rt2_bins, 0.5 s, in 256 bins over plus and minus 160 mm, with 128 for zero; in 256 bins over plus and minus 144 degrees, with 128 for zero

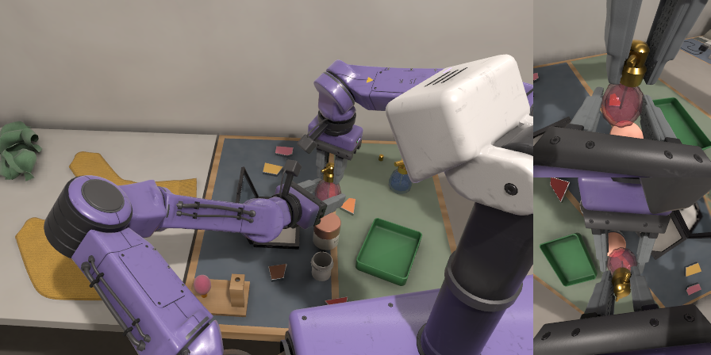R 529 -1 185, 1 1 -100, 65 76 1, 27. L 528 2 127, 54 -77 -33, -82 -57 0, 55. Base. Camera -184 234 876, 72 -10 -69, -16 -99 -1

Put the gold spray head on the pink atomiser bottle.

0 128 128 122 128 128 124 209 128 128 128 128 128 128 133 128 128 128
